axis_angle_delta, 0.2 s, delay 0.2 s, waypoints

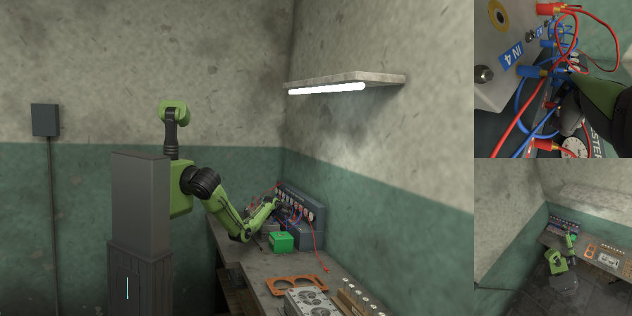R 750 -268 921, 60 -62 -51, 75 65 9, 0, tips 14 37 105, 18 58 108, 6 45 63, -10 43 56. Base. Camera -861 -913 1513, 83 53 -16, 55 -84 5

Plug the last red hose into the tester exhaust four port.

position: 0.1 0.1 0.4; rotation: -0.71 0.66 0.25 1.5; gripper: 0.0; thumb: 0.8 2.2 -1.5; index: 0.6 -2.4 -1.7; middle: 0.0 0.0 0.1; ring: 0.0 0.0 0.0
base: 0.0 0.0 0.0
